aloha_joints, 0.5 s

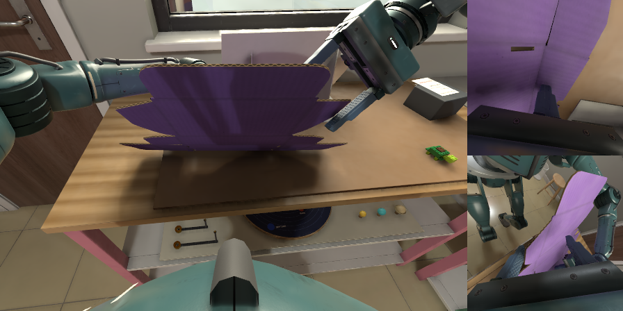R joints 112 55 -97 102 -30 78 -126, 381 -123 264, -30 70 -65, 26 72 65, 80. L joints 93 17 -106 67 109 -66 -42, 560 38 26, 1 -26 -97, 100 5 -1, 0. Torso joints 261. Base. Head 0 46. Camera 109 0 430, 70 0 -72, 0 -100 0
[1.629, 0.291, -1.849, 1.171, 1.907, -1.158, -0.726, 0.00, 1.963, 0.961, -1.691, 1.778, -0.515, 1.366, -2.200, 0.73, 0.261, 0.000, 0.000, 0.000, 0.002, 0.798]

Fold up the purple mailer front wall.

[1.614, 0.285, -1.854, 1.160, 1.904, -1.149, -0.732, 0.00, 1.892, 1.128, -1.771, 2.081, -0.616, 1.182, -2.217, 0.72, 0.260, 0.000, 0.000, 0.000, 0.005, 0.796]
